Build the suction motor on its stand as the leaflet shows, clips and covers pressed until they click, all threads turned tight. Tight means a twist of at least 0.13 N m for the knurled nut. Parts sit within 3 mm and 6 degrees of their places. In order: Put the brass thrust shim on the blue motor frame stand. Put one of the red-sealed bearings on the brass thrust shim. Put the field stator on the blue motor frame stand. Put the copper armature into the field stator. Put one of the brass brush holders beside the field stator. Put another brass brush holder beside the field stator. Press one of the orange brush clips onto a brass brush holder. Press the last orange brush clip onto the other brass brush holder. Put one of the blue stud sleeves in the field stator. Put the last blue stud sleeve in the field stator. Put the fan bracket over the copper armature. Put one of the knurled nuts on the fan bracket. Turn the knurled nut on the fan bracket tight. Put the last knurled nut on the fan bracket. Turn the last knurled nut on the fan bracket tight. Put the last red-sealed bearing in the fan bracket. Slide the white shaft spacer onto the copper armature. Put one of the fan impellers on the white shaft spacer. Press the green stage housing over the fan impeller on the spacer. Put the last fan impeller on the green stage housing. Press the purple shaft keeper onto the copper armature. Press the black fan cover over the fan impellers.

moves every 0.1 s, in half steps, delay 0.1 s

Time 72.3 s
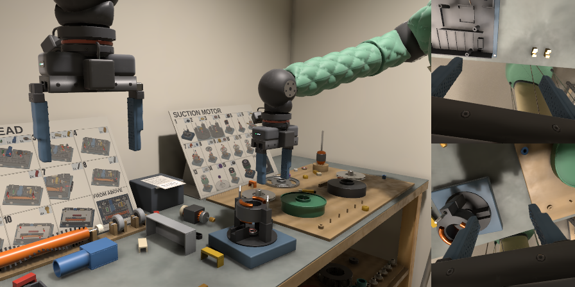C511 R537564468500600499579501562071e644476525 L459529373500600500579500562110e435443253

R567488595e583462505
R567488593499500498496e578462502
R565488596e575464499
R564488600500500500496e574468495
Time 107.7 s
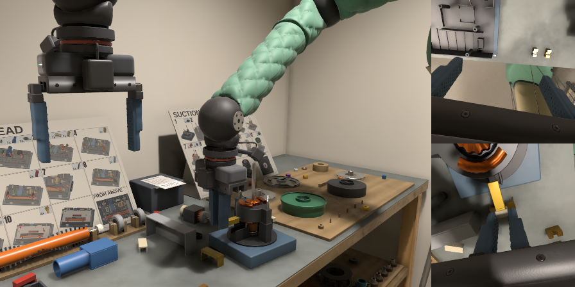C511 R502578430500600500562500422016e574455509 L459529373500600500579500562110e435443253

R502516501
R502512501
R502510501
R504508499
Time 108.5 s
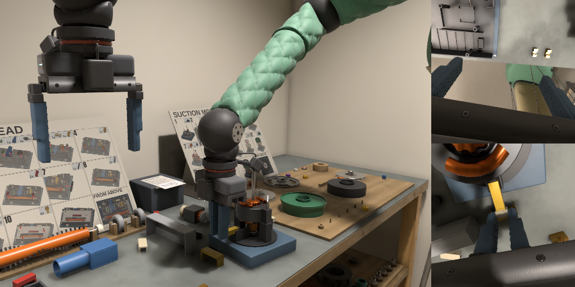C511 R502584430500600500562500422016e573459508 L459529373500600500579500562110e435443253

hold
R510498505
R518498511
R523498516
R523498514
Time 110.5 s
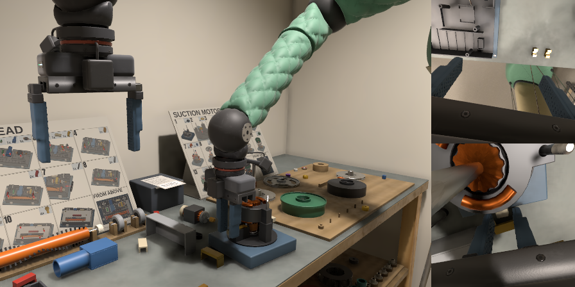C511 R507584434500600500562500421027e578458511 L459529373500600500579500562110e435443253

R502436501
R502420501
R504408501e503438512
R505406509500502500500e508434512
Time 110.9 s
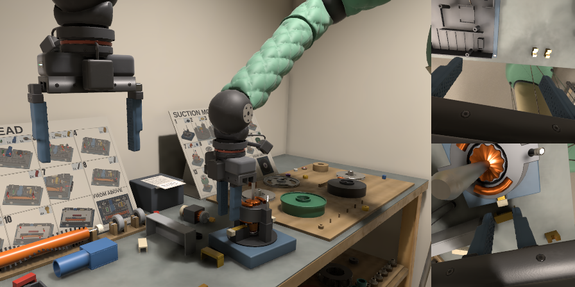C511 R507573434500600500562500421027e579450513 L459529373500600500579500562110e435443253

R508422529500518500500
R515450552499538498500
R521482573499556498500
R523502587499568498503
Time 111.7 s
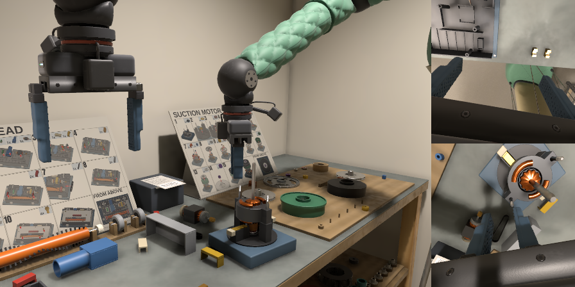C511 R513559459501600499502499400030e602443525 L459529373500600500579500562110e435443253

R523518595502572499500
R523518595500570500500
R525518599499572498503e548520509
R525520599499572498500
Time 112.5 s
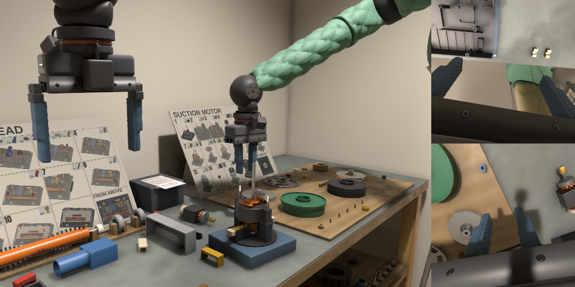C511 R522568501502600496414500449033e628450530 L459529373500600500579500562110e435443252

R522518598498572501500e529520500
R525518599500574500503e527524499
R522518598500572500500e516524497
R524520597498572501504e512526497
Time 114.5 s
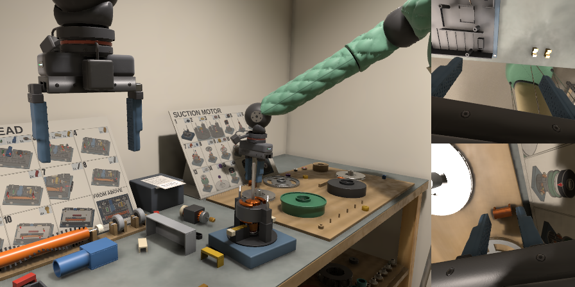C511 R532591553495600495432501573037e638465528 L459529373500600500579500562110e435443252

hold
R504502499
Re482506497
R502498499501500502463
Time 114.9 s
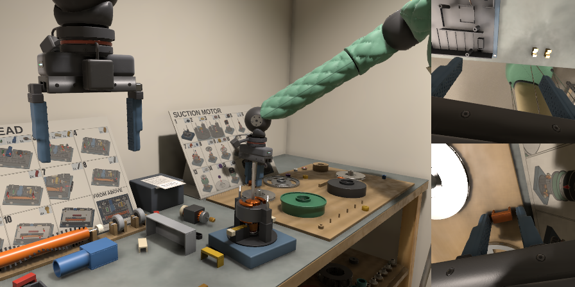C511 R533593554495600495432500573037e637468527 L459529373500600500579500562110e435442252

hold
hold
hold
R504496499
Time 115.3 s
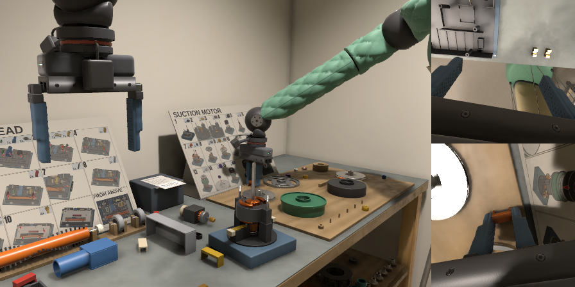C511 R532593554494600495432500573025e637467528 L459529373500600500579500562110e435442252

hold
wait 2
R504482499
R503464495
R503446480
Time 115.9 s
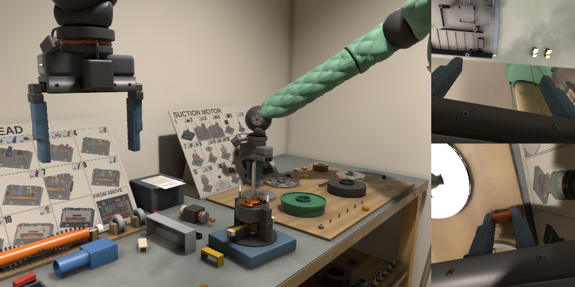C511 R533591553494600495432500573025e638466528 L459529373500600500579500562110e435442252

R502442458e505466509
R500448427500502500500e502470508
R501466402e503482503
R499476390499502498500
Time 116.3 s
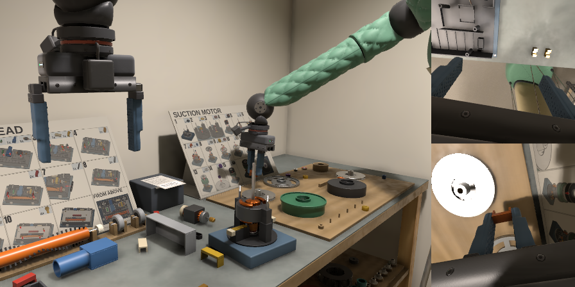C511 R532581542494600496433499574025e642459530 L459529372500600500579500562110e435443252

R499476390
R499476390498502501500
R501476389498504501500e490494501
R502478391e479498500
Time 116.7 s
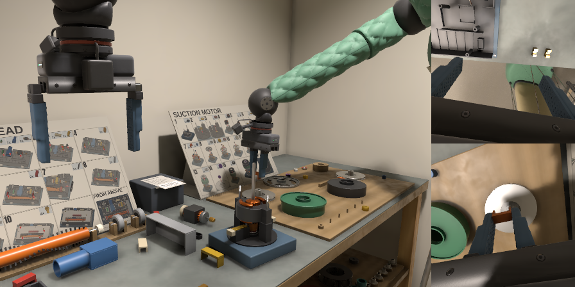C511 R532576519494600496434499575025e644457530 L459529373500600500579500562110e435442252

R499476390500502500500e479500500
R502478391500502500500e475504499
R500476392e470506498
R500476392498502501500e468508497
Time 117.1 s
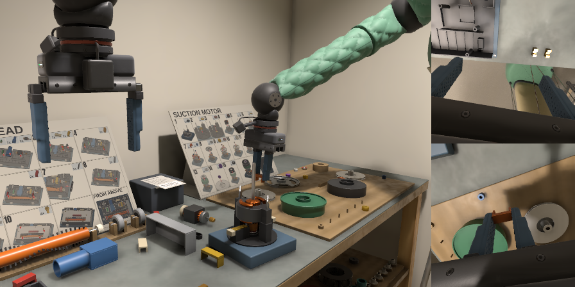C511 R532572496494600496435499576025e641455530 L459529373500600500579500562110e435443252

R501476389e461512495
R501476389500504500500e457514494
R501478389e452516493
R501480389e447520490
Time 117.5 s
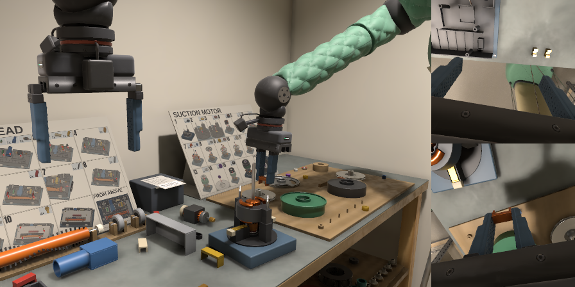C511 R531567473494600496437499578025e635457530 L459529373500600500579500562110e435443252

R501490398498502499500e447524488
R500512421
R500532450
R504540478
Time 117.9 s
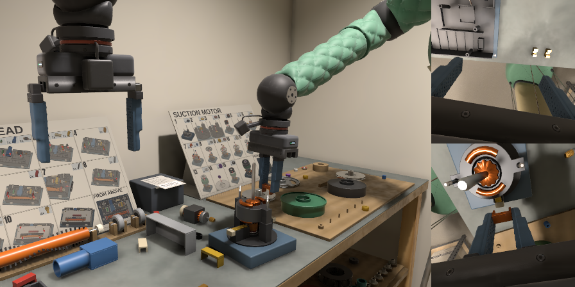C511 R531568454495600496438500578025e626461528 L459529372500600500579500562110e435443252

R504536493501500502500
R504532501
R504526499
R502514499
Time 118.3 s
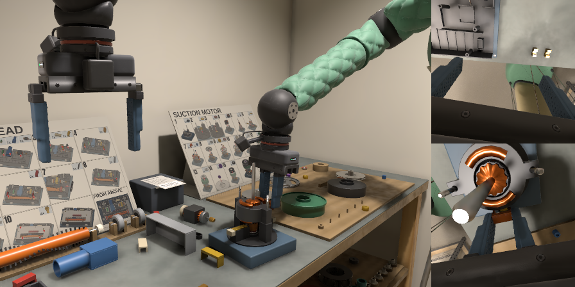C511 R531576453494600496438500578025e624467526 L459529373500600500579500562110e435443253

hold
hold
hold
R502510499
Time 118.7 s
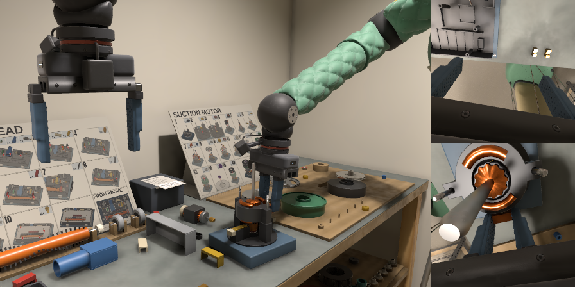C511 R531577453494600496438500578025e624469526 L459529372500600500579500562110e435443252

R504520499
R504522499e488510495
R502514499
R502512499
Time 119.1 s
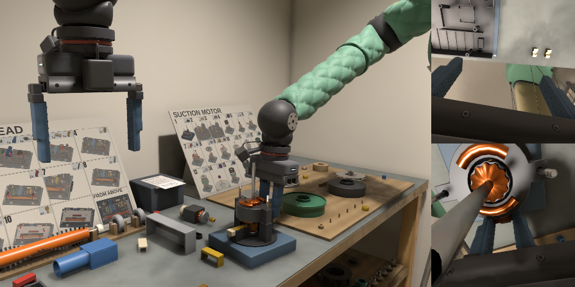C511 R531581453494600496438500578025e624470525 L459529373500600500579500562110e435443253

R504514499
hold
hold
hold
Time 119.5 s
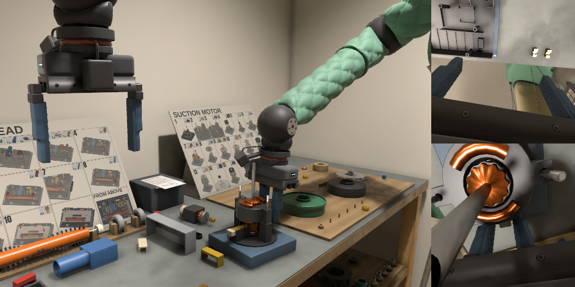C511 R531583453494600496438500578025e623472524 L459529373500600500579500562110e435443253

R502504501
R502510501
R502514499500502500500
R502518499
R504514499
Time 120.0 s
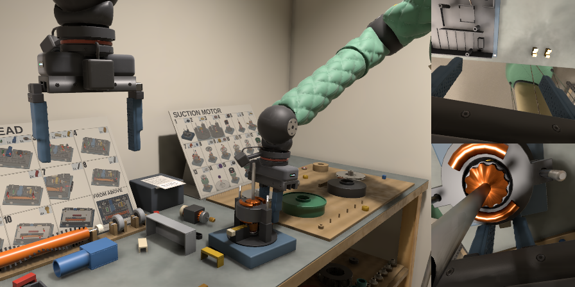C511 R531584453494600496438500579025e623472524 L459529372500600500579500562110e435443253

R504510499
R504502501
R504494501
R504492499500500500500
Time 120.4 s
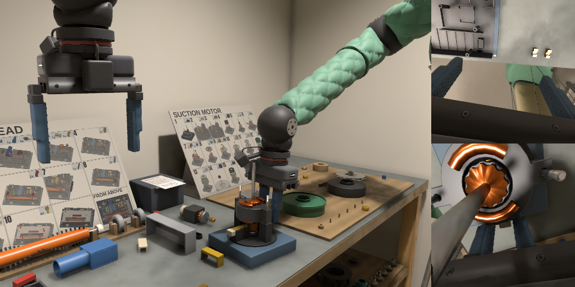C511 R531584453494600495438500578025e623472524 L459529373500600500579500562110e435443253

hold
R504496499
hold
R502494499
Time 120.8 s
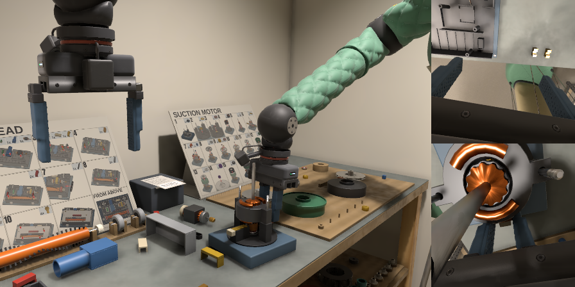C511 R531583453494600495438500578025e624472524 L459529373500600500579500562110e435443253

R502486499
R502478499
R502482499
hold
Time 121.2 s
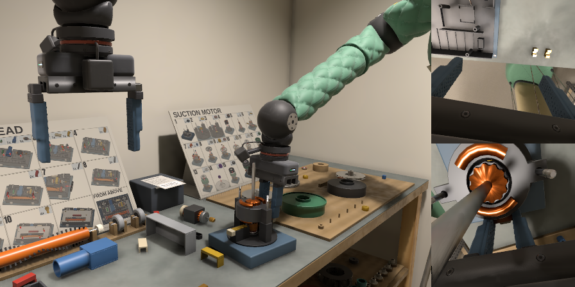C511 R531580453494600496438500578025e624471525 L459529373500600500579500562110e435443253

R504496499
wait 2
R502502501
R502506501
R504508499
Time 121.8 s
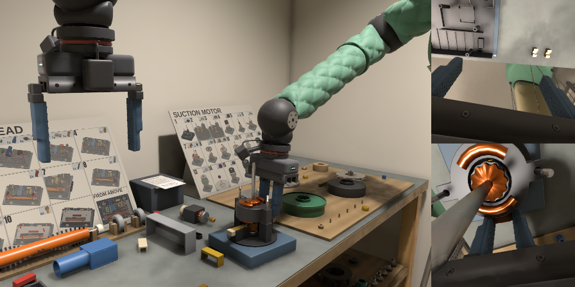C511 R531580453494600496438500578025e624470525 L459529373500600500579500562110e435443253

R504508499
R502510499
R502508499e487502498
R502504499
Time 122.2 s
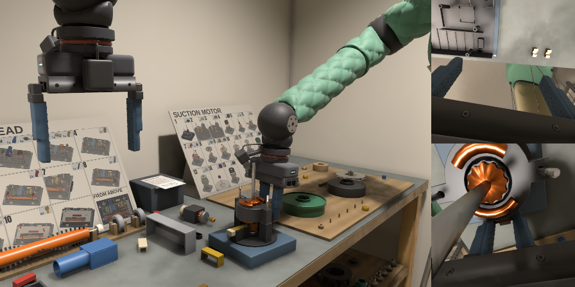C511 R531582453494600495438500578025e624472525 L459529373500600500579500562110e435443253

hold
hold
hold
R504506499
R504512499
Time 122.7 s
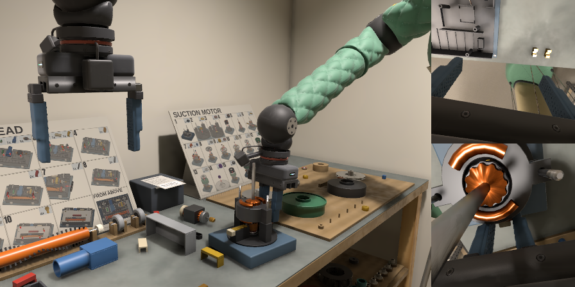C511 R531583453494600495438500578025e623472525 L459529373500600500579500562110e435443252

R504516501
R504518501
hold
R504512501
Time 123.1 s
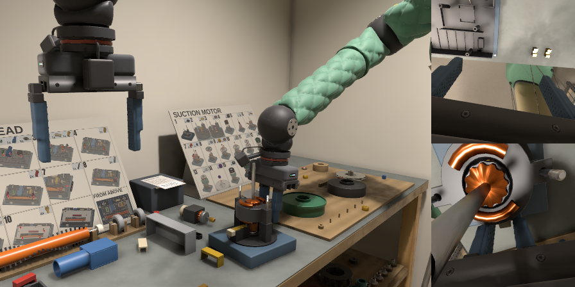C511 R531584453494600495438500578025e623472524 L459529372500600500579500562110e435443253

R504502501
R504494501
R504492501
hold
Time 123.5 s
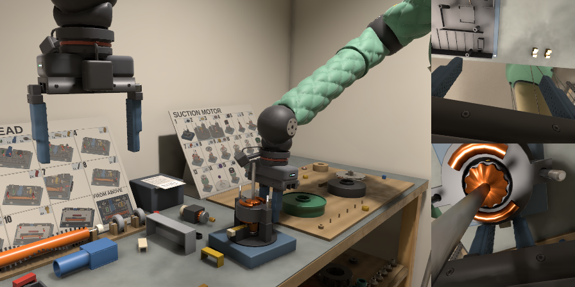C511 R531584453494600495438500578025e623472524 L459529373500600500579500562110e435443253

hold
hold
R504494501
R504496501500500500510
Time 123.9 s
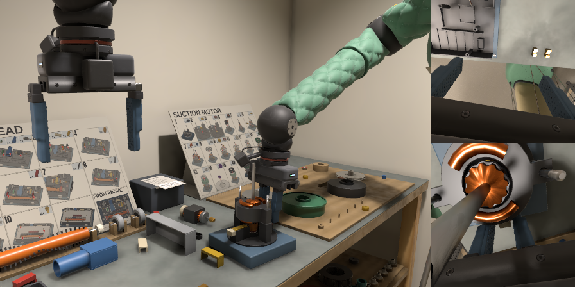C511 R531584453494600495438500578025e624472524 L459529372500600500579500562110e435443252

R504498501500500500508
hold
hold
hold
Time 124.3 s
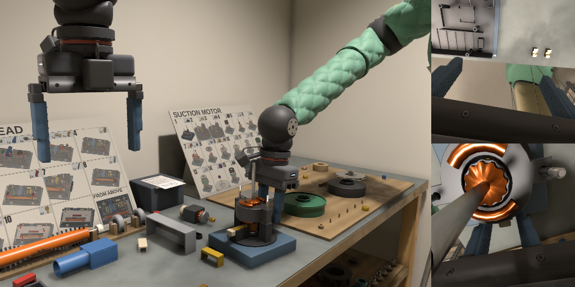C511 R531584453494600495438500578033e624472524 L459529373500600500579500562110e435443253

hold
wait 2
R502496499
hold
hold
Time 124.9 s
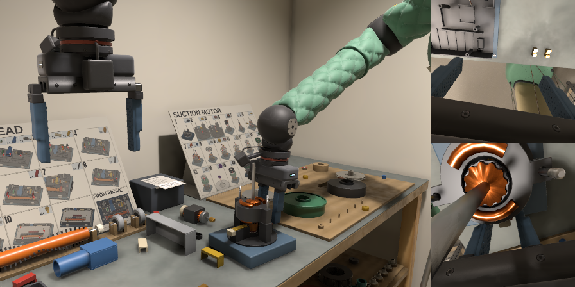C511 R531583453494600495438500578033e624472524 L459529373500600500579500562110e435443252

R504496499500500500467
hold
hold
hold
hold
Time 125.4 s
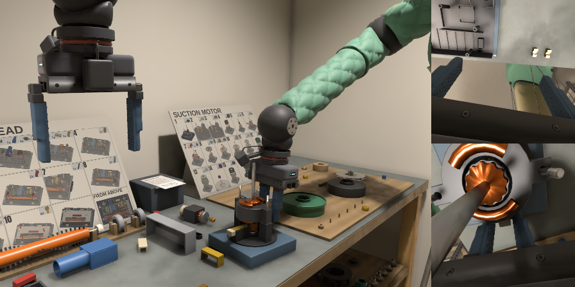C511 R531583453494600495438500578025e624472525 L459529373500600500579500562110e435443252

hold
R502496499
R502494499
R502492499
hold
hold
R502496499
R502498499
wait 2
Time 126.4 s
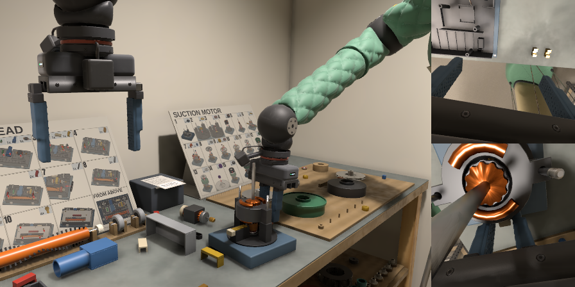C511 R531583453494600495438500578025e624472524 L459529373500600500579500562110e435443252

R502498499500500500510
R502498499500500500508
hold
hold
hold
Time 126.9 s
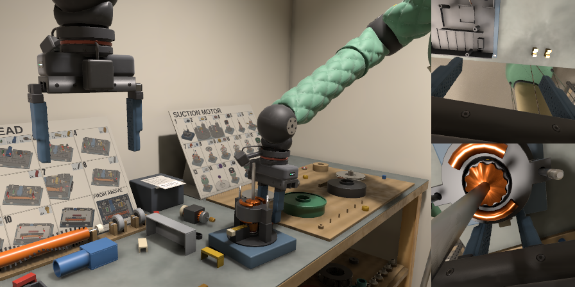C511 R531583453495600495438500578035e623472524 L459529373500600500579500562110e435443252

hold
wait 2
R504482499
R504464501
R509442508e503462512
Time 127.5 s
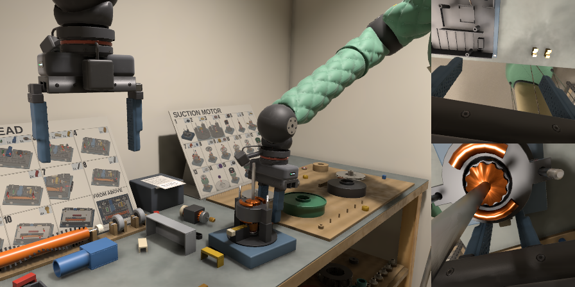C511 R531582453495600495438500578033e624472525 L459529373500600500579500562110e435443252

R518432520
R536448546500504500500
R554472572500506500500
R567490587500506500500e585466513
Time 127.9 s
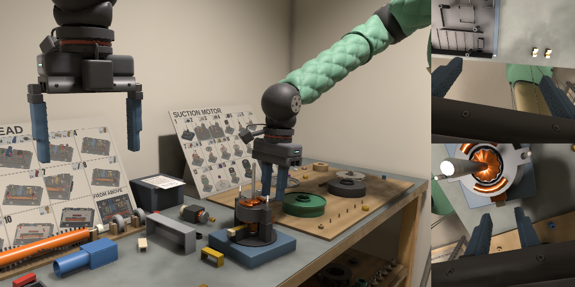C511 R534571458494600496439500579033e630463528 L459529373500600500579500562110e435443253

R567502589500506500500
R568508591500506500500
R568508591500506500500
R568506591500506500500e579478498
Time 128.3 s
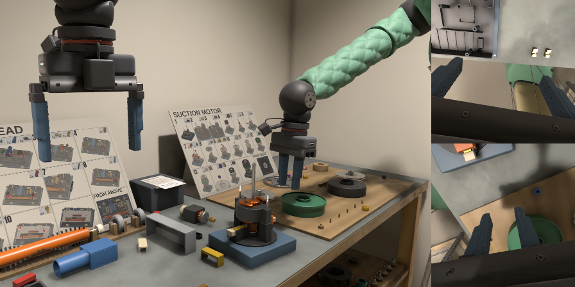C511 R548571476494600496442500582033e650457530 L459529373500600500579500562110e435443252

R565506587500506500503
R566506591502508499500
R568508591502508499500
R568508591500506500500e561486488
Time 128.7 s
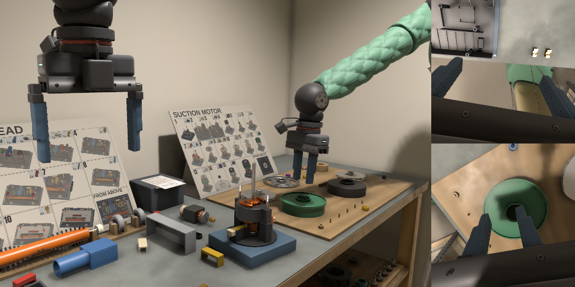C511 R561572495494600496446500584036e668453529 L459529373500600500579500562110e435443252

R567508589500506500500e557480490
R569506593500506500500e555482488
R568508591500506500500e550488487
R566506591500506500500
